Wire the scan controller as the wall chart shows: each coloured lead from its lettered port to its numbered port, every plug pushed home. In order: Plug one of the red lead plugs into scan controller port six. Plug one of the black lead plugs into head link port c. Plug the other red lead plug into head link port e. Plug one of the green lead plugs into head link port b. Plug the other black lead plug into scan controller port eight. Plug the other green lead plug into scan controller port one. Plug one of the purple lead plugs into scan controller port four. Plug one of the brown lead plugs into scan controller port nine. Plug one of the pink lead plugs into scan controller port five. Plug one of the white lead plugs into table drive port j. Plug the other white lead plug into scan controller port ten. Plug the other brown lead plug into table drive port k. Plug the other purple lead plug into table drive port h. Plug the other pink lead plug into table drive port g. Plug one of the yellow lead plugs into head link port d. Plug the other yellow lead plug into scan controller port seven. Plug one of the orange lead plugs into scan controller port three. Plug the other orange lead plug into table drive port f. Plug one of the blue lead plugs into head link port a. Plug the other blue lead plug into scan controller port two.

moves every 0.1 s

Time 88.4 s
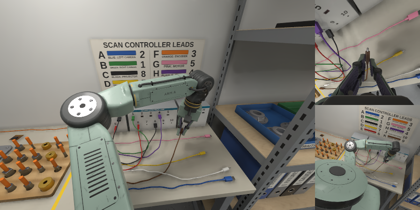C530 R529596362483598508594518473011e459545315

R466485533502469507500e511488499
R469489532501472507500e513492502
R473496530501477506500e513498506
R480509526501487504500e507505507
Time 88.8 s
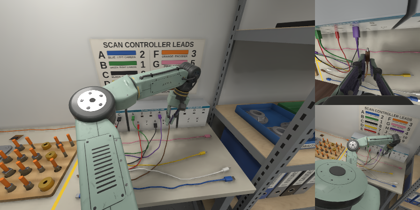C530 R516592375473596500596527510011e464542316

R488522522e502512508
R493530518e500516509
R498532514e501516509
R499531511e501515508
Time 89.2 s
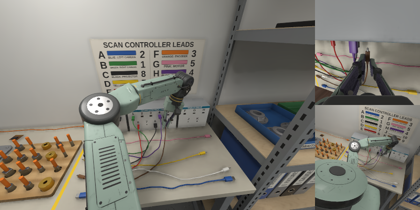C530 R513605382472596500595528511011e465548320

R499527510e501514507
R499517507
R500507503
hold
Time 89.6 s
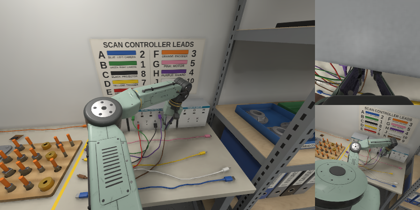C530 R513611385472596500595528511011e465552322

hold
R500500500
hold
hold
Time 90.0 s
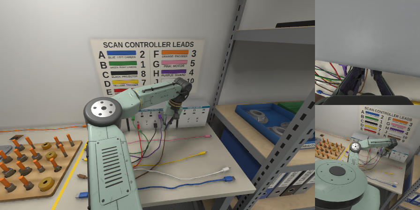C530 R513611385472596500595528511011e465552322

hold
R501500502500499500500
R501500504501499500500
R500500507501499500500
R499500508
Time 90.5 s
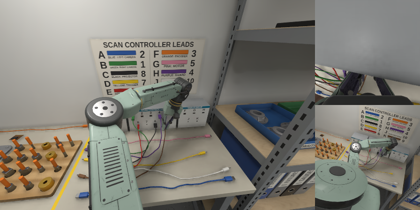C530 R513611386472596501595528512011e466552322

R499500508
R499500508
R499500510
R499501511
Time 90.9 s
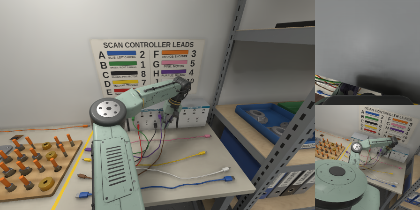C530 R513611389472596499595528512011e468553324

R499501510
hold
R500501502
R500501499
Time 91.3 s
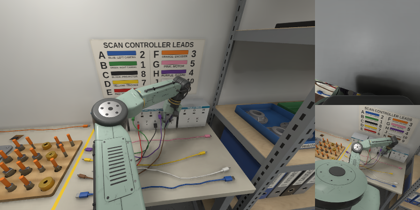C530 R513611390472596499595528513011e468554324

R500500498
hold
hold
R501500499499500500510
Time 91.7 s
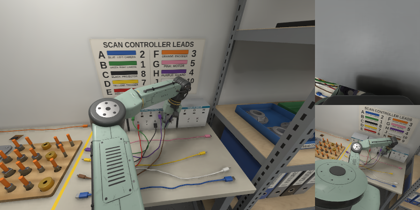C530 R513611389472596501595527513011e467553323

R501500499499500500507
R500500499500500500500
hold
R501496499
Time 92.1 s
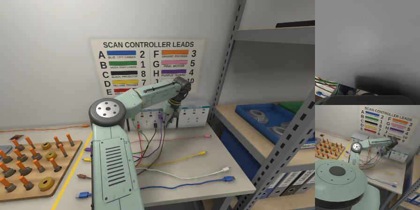C530 R513611389472596501595528512018e467553323

R504489497e503491498
R506478493500503500500e502486495
R508465489500508499500e499482491
R509460488500516497500e495482489
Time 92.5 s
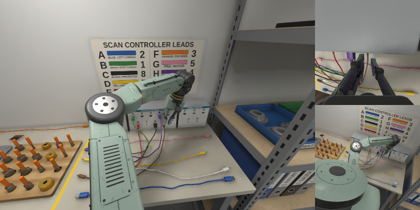C530 R516600385474596503596526505018e467548321

R509461489499525495500e491484488
R517470491498531494516
R528483494498532495500
R538493496497533495500
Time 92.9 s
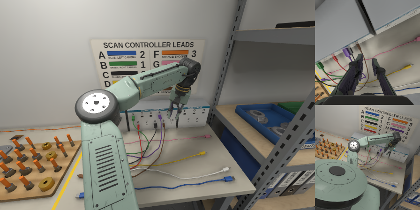C530 R525589382484598511590519461027e465545318

R540499498497532495500e513508510
R541500499496532495500e516508510
R541500499496531495500e519509512
R541500498496532496500e522511513
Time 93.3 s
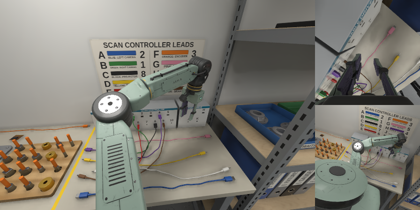C530 R542589381497599509563509423034e472548323

R541501498495533497500e527511513
R541502499495532497500e531511513
R541505499495532497500e533512512
R539516499496526498500e532515511
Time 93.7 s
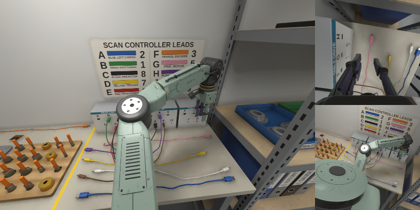C530 R560590381503600501521501402034e486553329

R535534499498515499500e526519511
R527543499499506500500e515520508
R513541499
R503527500
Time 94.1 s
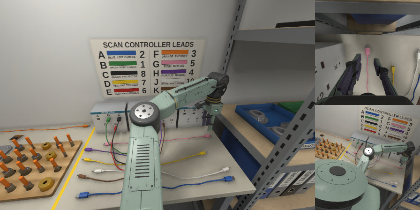C530 R569607381503600499512499401034e493561332

R500513500501500499500
hold
hold
R499500501
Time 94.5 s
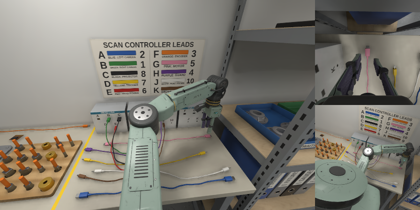C530 R569609381504600500512500401034e492563333

hold
hold
hold
R500508499500500500495
R500516499500501500500
